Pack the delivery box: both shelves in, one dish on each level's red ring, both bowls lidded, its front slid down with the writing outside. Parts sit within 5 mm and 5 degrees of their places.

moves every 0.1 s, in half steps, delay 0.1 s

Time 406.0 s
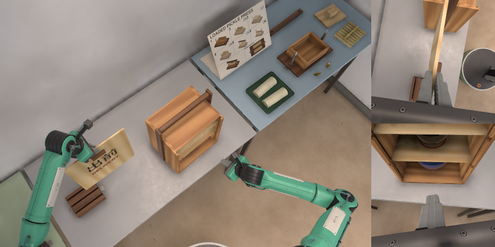C567 R548882364451572550563489577000e663849308 L424806355527594522563500422005e386786259

L602412487502500499500e525456541
L601412485e529456543
L602414487502500499500e533456546
L601420492502498499500e538450547
R502498499 L604432504e545454554
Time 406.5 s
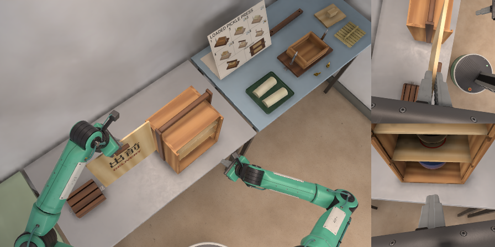C567 R548882364451572550563489577000e663849308 L450784352528593523563500423005e393774270

L608446518502500499500e555456563
L610466538502500499500e562466570
L610480552e571470574
L612490560502498499500e579474576
L614494564e585478574
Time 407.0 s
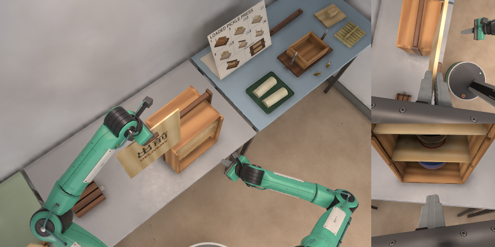C567 R548882364451572550563489577000e663849308 L482774363528593524564500424005e410764288

L611492563e594478573
L611494563502500499500e600480568
L609494562
L603496561502498499500
L586500553
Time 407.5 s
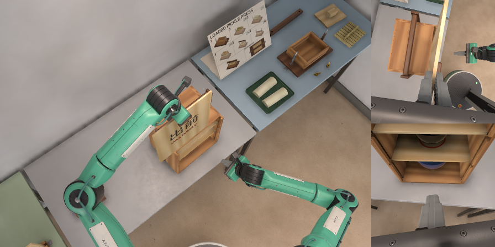C567 R548882364451572550563489577000e663849308 L508774379529593525565500424005e436759304

L563508541
L533514527
L510520517
L496520509501500497500
L494518501
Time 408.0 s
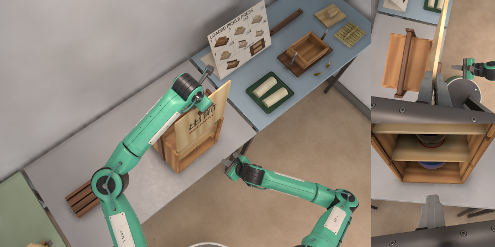C567 R548882364451572550563489577000e663849308 L520778389529592525565500424005e446760309

L494512499
L496506498
L498502497
L498498497
hold
